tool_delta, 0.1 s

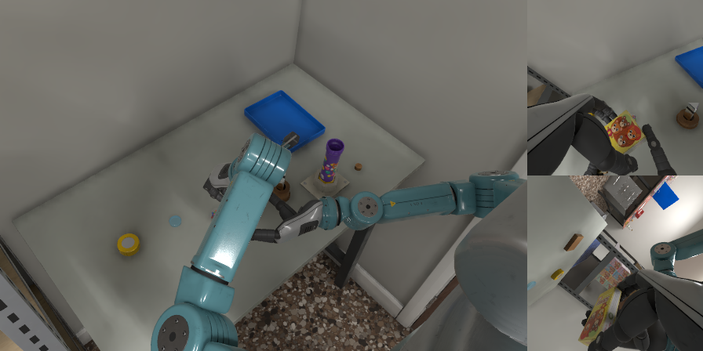R 18 768 510, -88 -2 48, -48 -7 -87, 84, tips 15 -7 124, 21 96 125, 4 87 125. L 2 765 529, 27 96 5, 86 -22 -45, 72, tips 15 -4 124, 21 -91 125, 4 -90 125. Base. Camera 940, 5 79 61, 100 -6 0

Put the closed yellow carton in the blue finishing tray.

R500500500500500500485t500510502i500489501m500500500 L500500500500500500496t500497500i500504500m500503500 B500500500
